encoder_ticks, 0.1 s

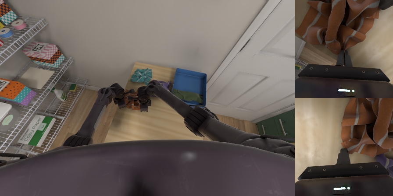R joints 34 -1 -47 47 -58 -60 7, 463 6 774, -3 1 -100, 100 -2 -3, 0. L joints 16 6 -13 64 -38 -75 -25, 498 158 774, 0 0 -100, -96 -29 0, 3. Torso joints 861. Base. Camera 121 -2 1554, 49 -2 -87, -4 -100 0
2434,2040,1511,2580,1388,1369,2125,0,2234,2118,1898,2772,1612,1198,1767,3,861,0,0,2048

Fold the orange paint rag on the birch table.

2414,2055,1513,2616,1382,1359,2149,0,2227,2118,1904,2786,1589,1189,1755,0,861,0,0,2048
